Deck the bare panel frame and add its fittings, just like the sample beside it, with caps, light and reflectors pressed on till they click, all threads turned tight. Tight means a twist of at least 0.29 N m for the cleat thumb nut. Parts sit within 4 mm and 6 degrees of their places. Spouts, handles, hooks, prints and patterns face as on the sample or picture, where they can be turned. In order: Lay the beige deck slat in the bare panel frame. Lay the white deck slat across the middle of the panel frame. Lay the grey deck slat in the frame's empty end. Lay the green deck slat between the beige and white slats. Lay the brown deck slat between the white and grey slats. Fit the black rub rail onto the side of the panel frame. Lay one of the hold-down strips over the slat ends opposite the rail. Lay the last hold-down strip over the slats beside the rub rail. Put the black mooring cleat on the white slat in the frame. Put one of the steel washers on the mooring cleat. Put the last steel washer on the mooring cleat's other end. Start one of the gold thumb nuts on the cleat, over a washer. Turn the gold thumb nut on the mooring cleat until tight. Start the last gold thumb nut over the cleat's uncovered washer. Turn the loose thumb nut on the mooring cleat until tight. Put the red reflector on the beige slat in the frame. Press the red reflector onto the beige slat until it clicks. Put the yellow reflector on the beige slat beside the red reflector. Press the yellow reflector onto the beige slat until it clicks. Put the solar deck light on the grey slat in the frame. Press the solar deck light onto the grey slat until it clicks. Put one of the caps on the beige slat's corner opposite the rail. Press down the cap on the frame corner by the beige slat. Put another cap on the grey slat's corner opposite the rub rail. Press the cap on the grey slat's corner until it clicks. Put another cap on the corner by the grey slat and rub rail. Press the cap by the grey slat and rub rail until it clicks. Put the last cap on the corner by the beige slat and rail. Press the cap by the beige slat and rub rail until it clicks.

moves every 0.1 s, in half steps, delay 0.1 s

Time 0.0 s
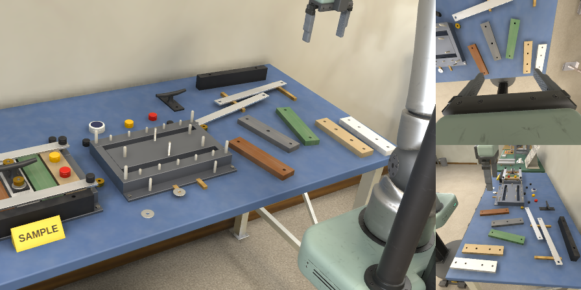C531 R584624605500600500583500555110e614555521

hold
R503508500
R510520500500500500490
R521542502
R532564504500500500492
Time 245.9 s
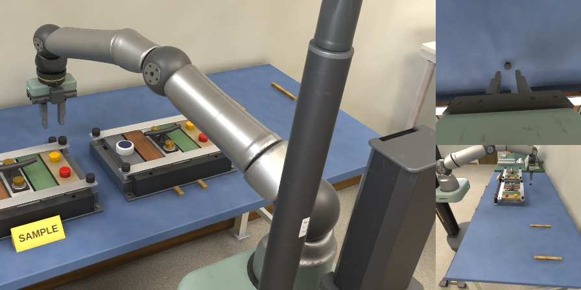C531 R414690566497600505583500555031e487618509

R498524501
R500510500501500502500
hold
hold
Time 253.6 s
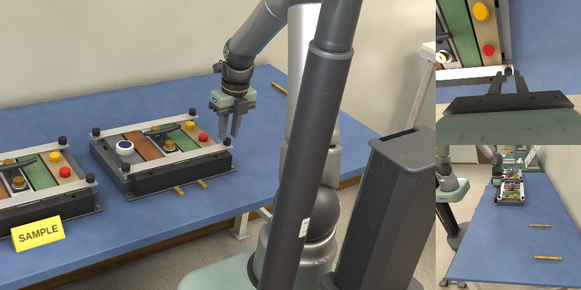C531 R527680560500600500584500555002e549562495

R500518500
R500524500
R500532500
R500536500
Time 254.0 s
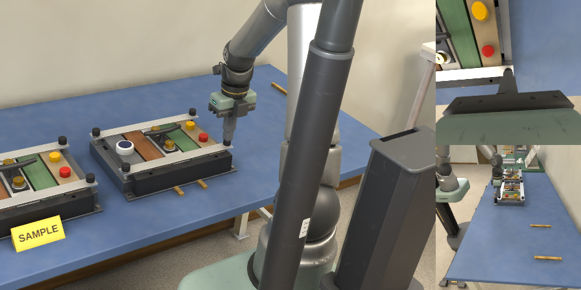C531 R527681560500600501584499555000e548563496

hold
hold
R500522500
R500508500497500500510
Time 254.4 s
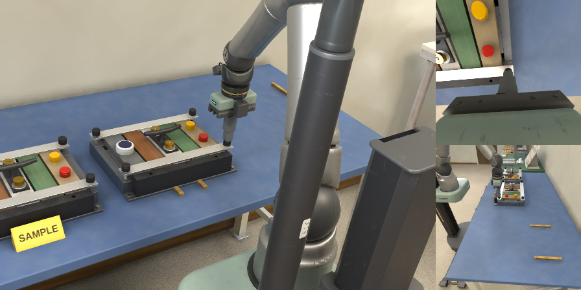C531 R527681560500600501584499555000e548563496

R500476500500500500508
R500442500500500500531
R500412500
R498406501500500500540
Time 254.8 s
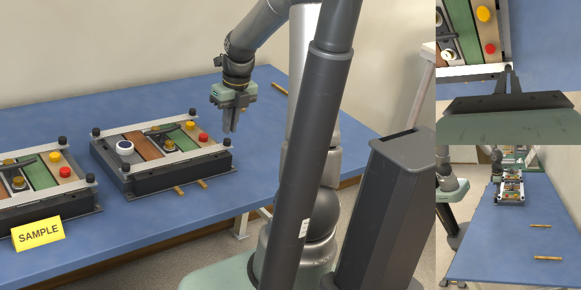C531 R527670560500600500584500555034e549560490

R500410500500500500527
R500420500500500500522
R500444500
R500466500
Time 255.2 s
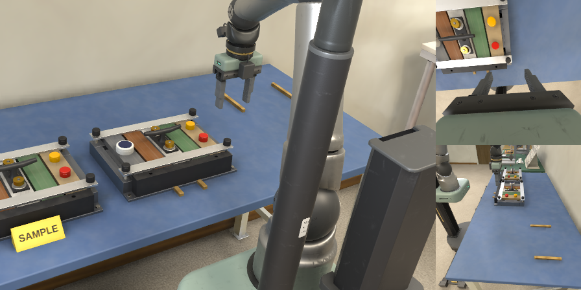C531 R527653560500600500584499555070e550556482

R500486500
R500496500
hold
hold
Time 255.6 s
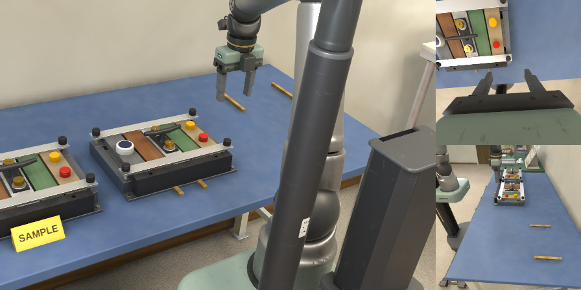C531 R527651560500600500584500555070e550556481

hold
hold
hold
hold
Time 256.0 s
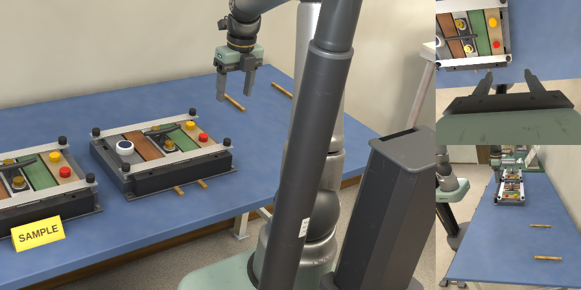C531 R527651560500600500584500555070e550556481

hold
hold
hold
hold
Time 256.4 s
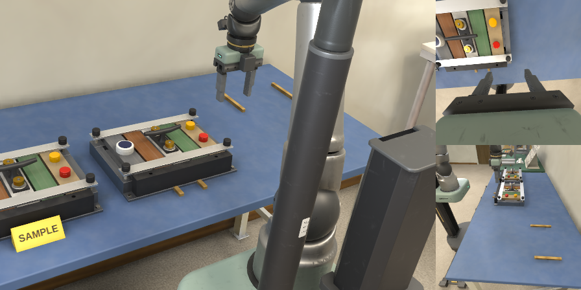C531 R527651560500600500584500555070e550556481

done
